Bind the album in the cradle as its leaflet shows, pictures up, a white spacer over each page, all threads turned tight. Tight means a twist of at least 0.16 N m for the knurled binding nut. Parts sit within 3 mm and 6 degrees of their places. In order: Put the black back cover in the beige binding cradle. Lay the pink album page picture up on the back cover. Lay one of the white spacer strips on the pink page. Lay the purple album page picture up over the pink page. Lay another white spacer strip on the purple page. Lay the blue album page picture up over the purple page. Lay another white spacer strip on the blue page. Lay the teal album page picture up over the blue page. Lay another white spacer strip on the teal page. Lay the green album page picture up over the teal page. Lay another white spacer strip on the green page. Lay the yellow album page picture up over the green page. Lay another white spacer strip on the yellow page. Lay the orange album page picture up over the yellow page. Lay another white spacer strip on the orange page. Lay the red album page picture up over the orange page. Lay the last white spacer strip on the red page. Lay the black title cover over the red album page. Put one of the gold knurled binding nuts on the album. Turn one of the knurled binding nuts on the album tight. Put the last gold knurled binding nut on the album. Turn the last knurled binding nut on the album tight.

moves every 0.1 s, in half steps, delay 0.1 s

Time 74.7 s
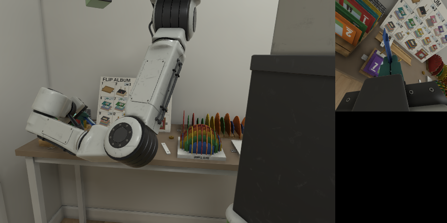C514 R418559455506540591560425529007e482544357

R540520519536482438500
R533532517526488440500
R526542514517492444500
R517544510506494457500
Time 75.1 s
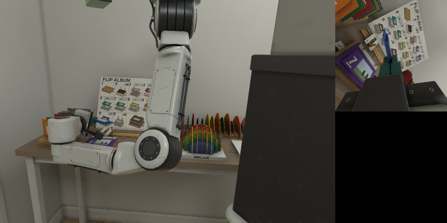C514 R426564458506515599519403513007e497552367

R510540506500498473500
R504524501499500486500
hold
hold
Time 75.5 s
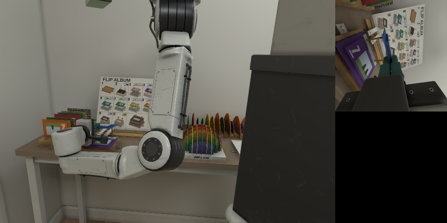C514 R428571459507512599501401512007e499554369

hold
R500502500
R498506500
R498510500
R500510500
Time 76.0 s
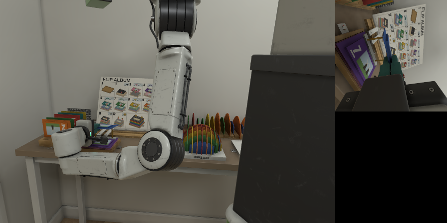C514 R427572459507512599501401512007e499554369

R500510500
R500512500
R500512500
R500510500
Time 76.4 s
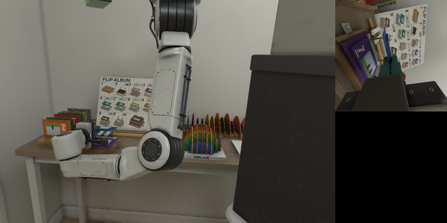C514 R427574459507512599501401512007e499554370

R500510500
R500512500
R502512500
R500512500
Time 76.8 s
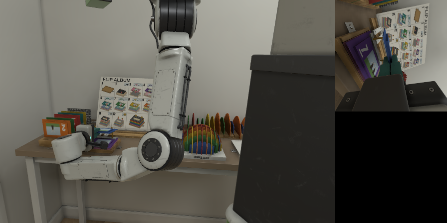C514 R427577459507512599501401512007e499555370

R500512500
R500512500
R500512500
R500510500
